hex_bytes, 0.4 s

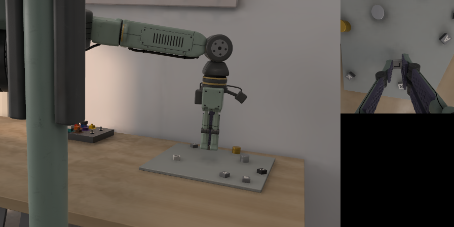R 119 245 975, 0 100 0, -18 0 -98, 17. Base. Camera 1027, 1 18 98, 100 -6 0

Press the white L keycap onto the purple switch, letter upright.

3D46777B17F480F882FF6800800800
